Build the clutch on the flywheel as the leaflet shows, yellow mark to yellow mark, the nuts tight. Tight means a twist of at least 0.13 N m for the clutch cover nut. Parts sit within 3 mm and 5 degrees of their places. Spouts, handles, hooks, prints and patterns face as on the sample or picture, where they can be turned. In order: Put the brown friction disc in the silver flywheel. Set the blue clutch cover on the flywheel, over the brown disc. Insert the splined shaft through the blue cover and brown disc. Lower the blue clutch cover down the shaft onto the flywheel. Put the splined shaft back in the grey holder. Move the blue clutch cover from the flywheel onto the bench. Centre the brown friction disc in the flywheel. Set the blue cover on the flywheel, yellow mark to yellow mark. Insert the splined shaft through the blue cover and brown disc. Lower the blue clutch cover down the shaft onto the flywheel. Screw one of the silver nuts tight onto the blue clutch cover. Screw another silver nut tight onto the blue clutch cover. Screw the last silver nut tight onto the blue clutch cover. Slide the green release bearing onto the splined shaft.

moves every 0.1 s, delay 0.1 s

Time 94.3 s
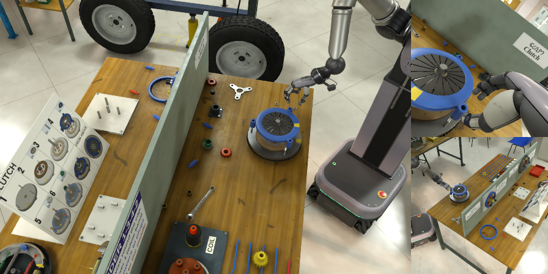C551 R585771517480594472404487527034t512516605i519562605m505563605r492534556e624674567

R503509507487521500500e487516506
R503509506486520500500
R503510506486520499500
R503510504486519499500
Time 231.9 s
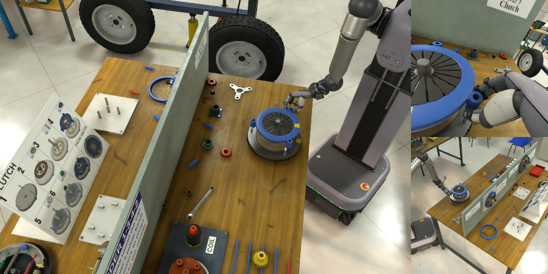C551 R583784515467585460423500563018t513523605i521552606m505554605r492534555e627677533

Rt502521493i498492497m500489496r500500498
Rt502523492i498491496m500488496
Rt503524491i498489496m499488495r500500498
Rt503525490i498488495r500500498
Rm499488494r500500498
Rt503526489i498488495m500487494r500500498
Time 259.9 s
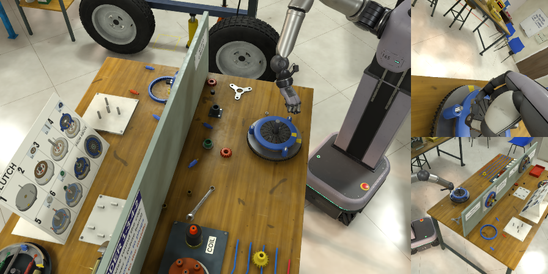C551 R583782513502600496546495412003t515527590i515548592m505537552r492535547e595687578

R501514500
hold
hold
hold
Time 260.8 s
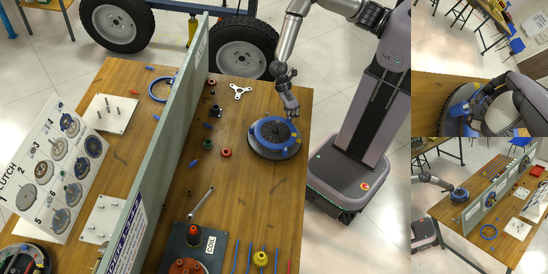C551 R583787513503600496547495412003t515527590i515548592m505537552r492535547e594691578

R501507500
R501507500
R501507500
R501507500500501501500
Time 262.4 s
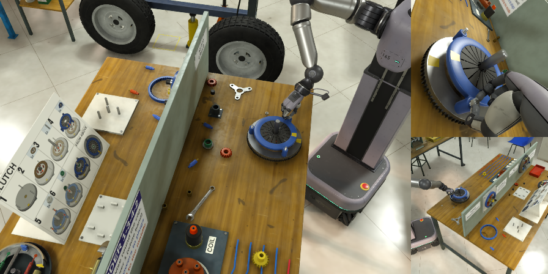C551 R583791514496600499405496470003t514527590i515547592m505537552r492535547e590702582

R503499501500573501500
R504500500500573501500t502506498i501494496r499501499
R504500499500573501500e506520454
R504500499500573501500
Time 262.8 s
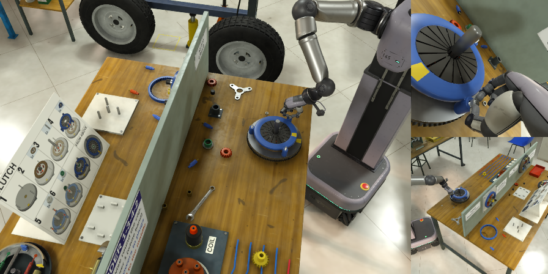C551 R583791515496600502408495538003t514526590i516547591m505537552r491536547e591706565

R503500498500573500500
R503500498500573500500
R503500497500573500500
R502500497500573500500e507515480
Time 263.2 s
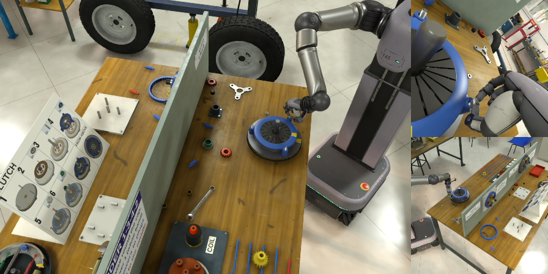C551 R584791515498600505472495596003t515526590i516547591m505537552r491536546e593713556

R501500497500573500500
R501499496500573500500
R500500496499573500500
R499500497499573500500
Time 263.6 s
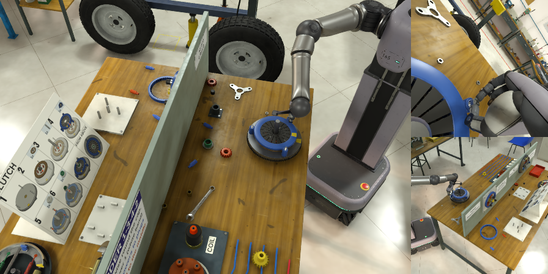C551 R585791514502600505540495591003t515526590i515547591m505537552r491536546e594718553

R499500497500574501500
R498500498500574501500
R498500498500574500500e487508546
R497500499499574500500
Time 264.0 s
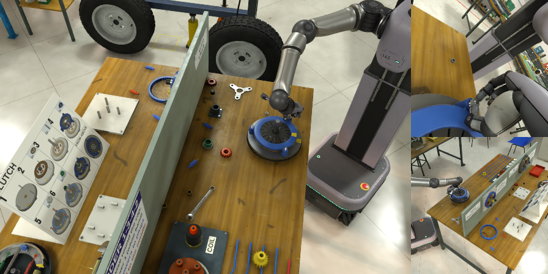C551 R585791513504600502594495535003t515526590i516547591m505537552r491536546e591721562

R497500499499574500500i501495498
R497499500499570500500
R498499500499552500500
hold
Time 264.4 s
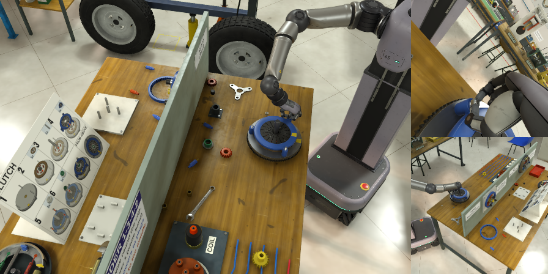C551 R584791512505600498591495458003t515527590i515548592m505537552r491536546e588720580

R500499500500513500500
hold
hold
hold
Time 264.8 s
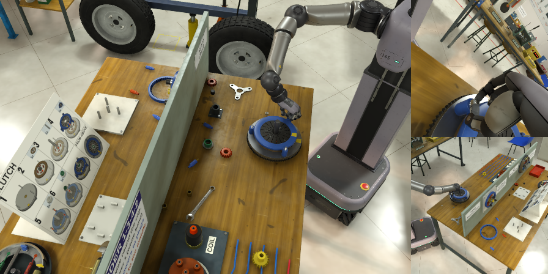C551 R584791512505600498588495452003t515527590i516548592m505537552r491536546e588720583

Rt502507498i501493496
Rt501504499i501496498
R500499500499502501500t500499500i501500500
R500500501500500501500t500498500i500501500
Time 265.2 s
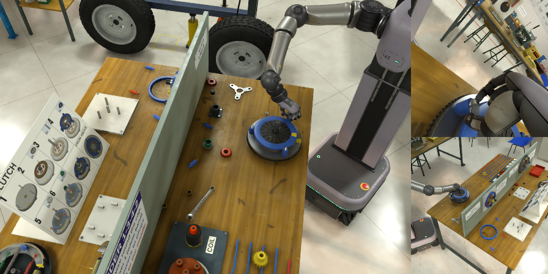C551 R584791512504600498588495452003t515527590i516548592m505537552r491536546e588720583

R501500501500497500500t500497500i500503500
R501500501500482500500t500496500i499504500
R502500501500461500500t500495500i499507499m500499502r500499502
R502500500500443500500t500498500m500500505r500499504
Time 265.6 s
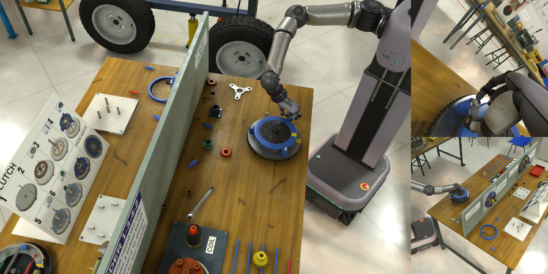C551 R584791513504600499594495466010t515523590i515553592m505537553r491536547e588720580

R503499499500432500500m500500506
R503499499500427500500m500500505r501499505
R503499501501426500500m500500505r501499504
R502498502501425500500r500499504
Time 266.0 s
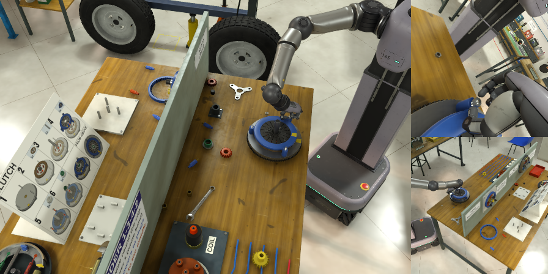C551 R584792513504600502587496549012t515522590i515557592m505537560r492534553e591721562

R502498501501425500500m500500503r500499503
R501498501501425500500
R501498501501426500500
R501499502501426500500
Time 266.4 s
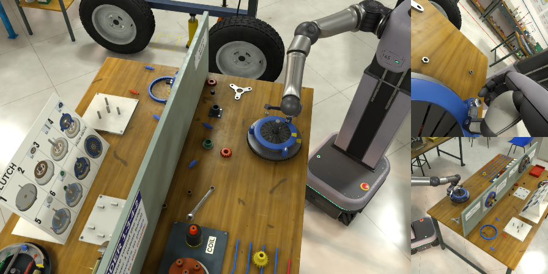C551 R584792514501600504533495594012t515522590i515557592m505537562r492534555e594718553

R501499501501426500500
R500499501501425500500
R500499501501425500500e495478518
R500499501501425500500
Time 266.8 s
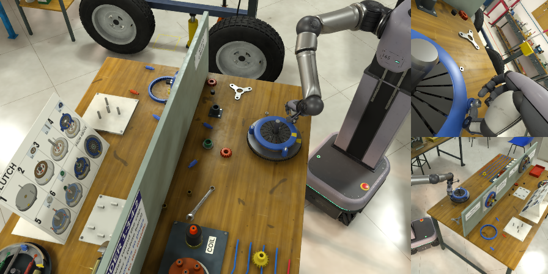C551 R583792514497600505453495588012t515522590i515557592m505537562r492534555e594711555

R500499500500426500500
R501498500500426499500
R501498499500426499500
R501499499501425500500e493486553
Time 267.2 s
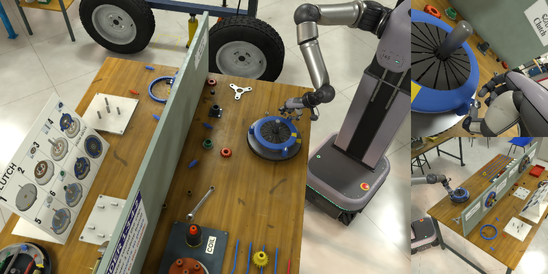C551 R583791514495600501404495526012t515522590i515557592m505537562r492534555e591704566

R501499499500425500500
R502499499500425500500
R502499499500425500500
R502499498500425501500
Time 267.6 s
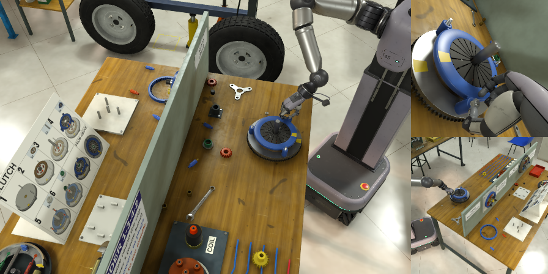C551 R583792514496600498415496448012t515522590i515557592m505537562r492534555e590701584

R502499498499425501500
R502499498499425500500t500501500i500499500
R502498498499425500500t500504499i501496499m500500499r500500499
R502498499500436499500t500505500i501495500m499500500r500501500
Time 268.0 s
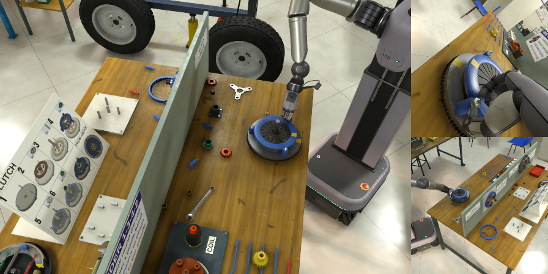C551 R583792513498600495481495402010t515523590i515556591m505537562r492534555e592695588

R502498500500457499500i500495500m500500501r500500501
Rt500498501i500496501m500500501r500500501
R502499501500495499500t499497500i500495500
R502499500500513500500i500495500
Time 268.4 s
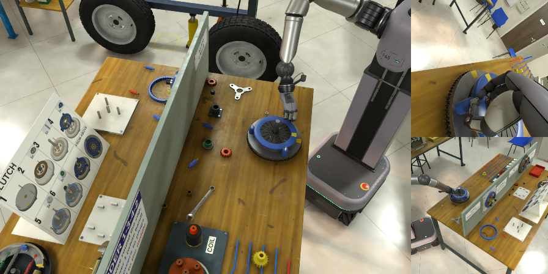C551 R583791513501600495517495402007t515524591i515550592m505537563r492534556e593693583

R501500500500535500500i500497500
R501500501500553500500t500502499i500498498m500500499r500500499e498514529
R501499502500564500500t501506498i501496497m500500497r500500498
R501499503501568500500t501509497i501494496r500500497
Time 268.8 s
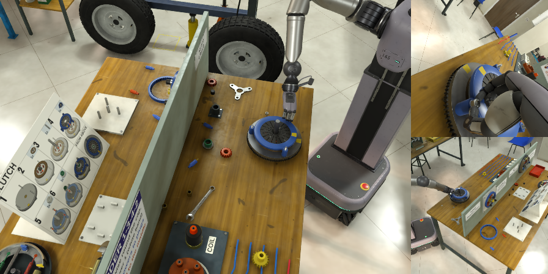C551 R583792513499600495472495404005t514525590i515548591m505537562r492534555e592696590

R501498503501569500500t501507498m500500497
R502498503500569501500i501493497m500500497r500500498e493517473
R502498502500570501500t501506498r500500498
R503499501500570501500t501507498m500500497r500500498
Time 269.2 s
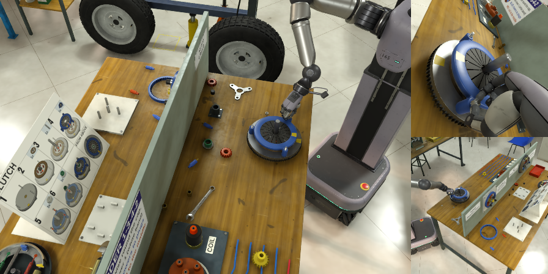C551 R583792514496600498409496459003t514526590i515547592m505537558r492534552e590702584

R503499501500570501500i502493496r500500498
R503499500500569502500e503513447
R503499500500569501500t501507497m500500498r500500498
R503499499501570501500
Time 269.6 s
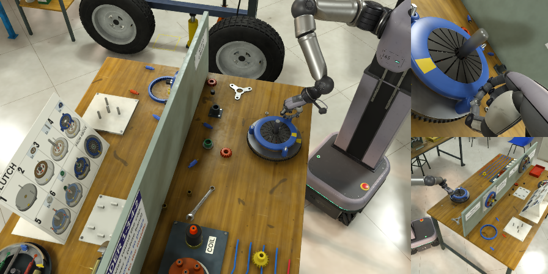C551 R583792514495600501403495524003t514527590i517547592m505537556r492534550e591706567

R503499499501570500500
R503499498501570500500m500501498r500501498
R503498498500570501500
R502499498500570501500
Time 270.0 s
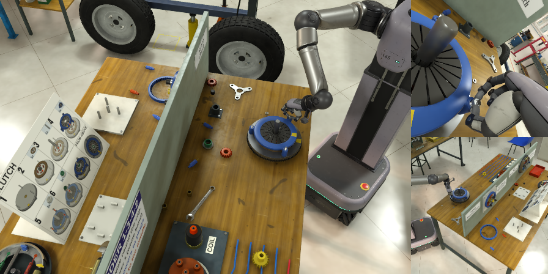C551 R584792514497600504447495584003t514527590i517547591m505538553r492535548e593712556

R502499498500570501500e506516483
R501499498500570500500r500501499
R501499497500570500500
R500499497499570500500
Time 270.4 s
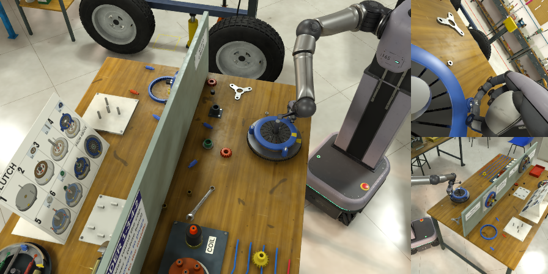C551 R584792514501600505520495598003t514527590i517547591m505538553r492536547e594717552

R500499498499570500500
R499499498500570501500
R499499498500570500500
R499499499500570500500
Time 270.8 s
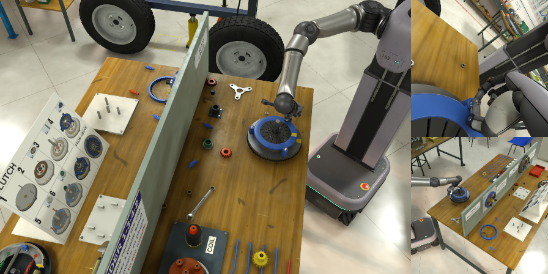C551 R585792513504600503582495557003t514527590i517547591m505538553r492536547e592721558

R498499499500570500500t503506497
R498499499500570500500e489501557
R498499500500570500500
R499498500499559500500
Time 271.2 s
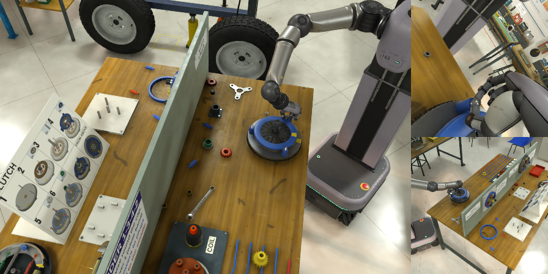C551 R584792513505600500597495475003t515527590i517547591m505538553r492536547e589721574

R499498501499539500500
hold
hold
hold
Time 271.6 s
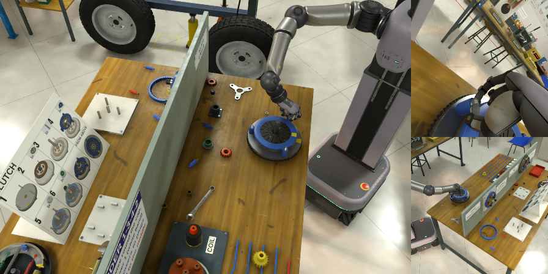C551 R584792513505600498588494452003t515527590i517547592m505538553r492536547e588720583

hold
R500498501500501501500t502505499i500494497
Rt501502499i500498499
R500499501500498501500t500499500i500501500
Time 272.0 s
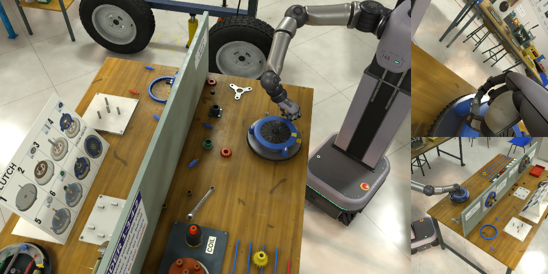C551 R584792513505600498587495451004t515527590i517548592m505538553r492536547e588720584

R501499501499491501500t500498499i500502499
R501500501499472501500t500496500i500503499
R502500500499453501500t500495500i500503499
R502500500500439501500i499507500m500499504r500499504
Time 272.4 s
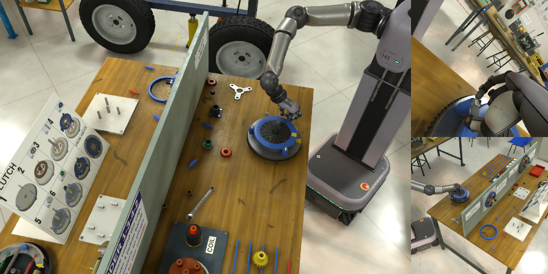C551 R584792513505600499596495472009t515523590i517552592m505538553r492536547e588721578

R503499499500432500500t500499501i498505500m500498506r500498505
R503499500501430500500m500499506r500498506
R503498501501430500500i498501500m500500505r500499505
R502498502501430500500i499500500m500501504
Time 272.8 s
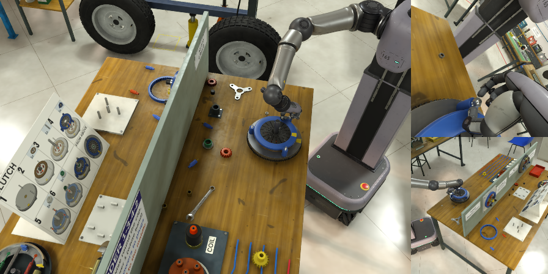C551 R584792513504600502585495553012t515522591i515556592m505536560r492533554e591722561

R501498501501430500500r500500502
R501499501501429500500
R501499501500429500500r500500501
R501499501500429500500
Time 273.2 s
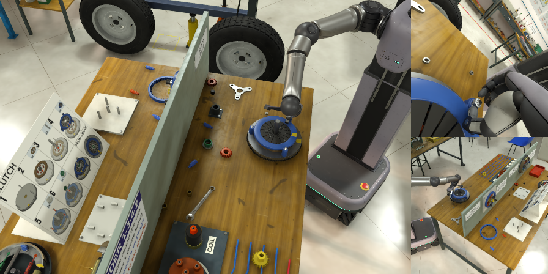C551 R584792514501600505523495597012t515522591i515556592m505537562r492533555e594718553

R501498501500430500500
R501498501501430500500
R500499501501430500500
R500499501501430500500e494479522
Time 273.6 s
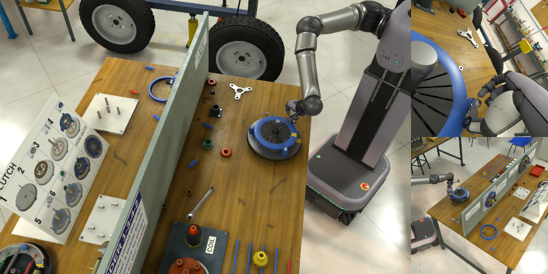C551 R584792514498600504457495590012t515522591i515556592m505537562r492534555e594711555

R500499501500430500500
R500499500500430500500
R501499500500429500500
R501499499500429500500e494485545
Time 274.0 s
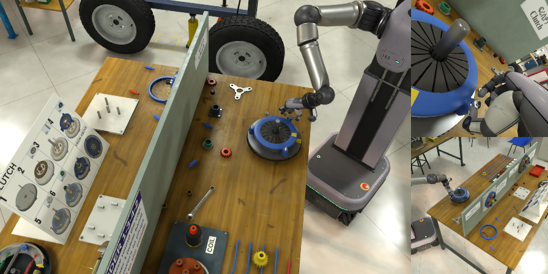C551 R583792514495600502406495534012t515522591i515556592m505537562r492534555e592705564

R501498499500429500500
R501499499500430500500
R502499499500430500500e500494558
R502499499500430500500
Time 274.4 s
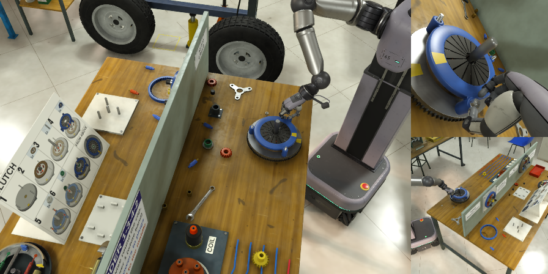C551 R583792514496600498413496451012t515522591i515556592m505537562r492534555e590701581

R502499498500429501500
R502499498500429501500
R502499498499429500500t500501500
R502498498500429500500t500503499i500497499
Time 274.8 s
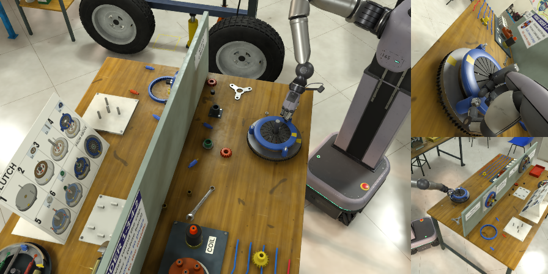C551 R583792513498600496464495407012t515522591i515556592m505537562r492534555e592697590

R502498499500432499500t500503500i500497500
R502498500500449499500t500504500i501495500
R502499501500469499500i501496500
R502499501500489499500i501495500
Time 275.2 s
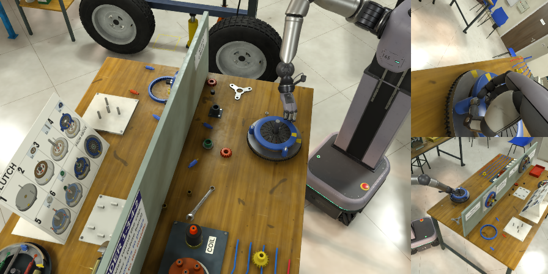C551 R583792513501600495524495403006t515526591i515552591m505537562r492534555e593693582

R502499500500503500500t499502500i500495500
R502499500500525500500t500502500i499500500
R501499500500546500500t500499500i500499500
R501499501500560500500t501501498i501497498e498513532
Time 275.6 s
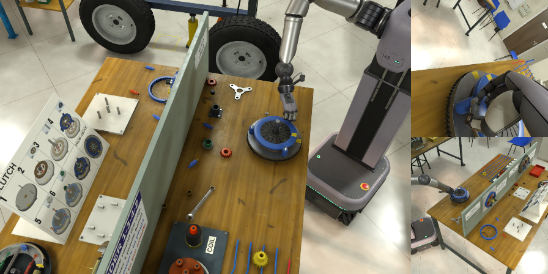C551 R583792513499600495498495400005t514526591i515550592m505537562r492534555e593693585

R502499502500567500500t501504497i501494497m500500497r500500498
R502499503501569500500t501507496i501493496
R502499503500570500500i501495497r500500497
R502499502500571500500t501507497i501494497m500500497
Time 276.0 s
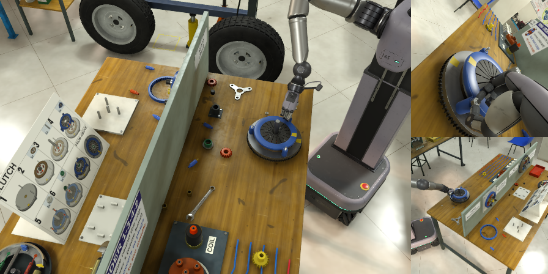C551 R582792513497600497438496422003t514527590i515548591m505537559r492534553e591700590

R503498501499571501500r500500498
R504498500500572501500t502507498i501494498m500500497r500500498e498510443
R504498499500572501500m500500497r500500498e501512442
R504499499500571501500e504515445
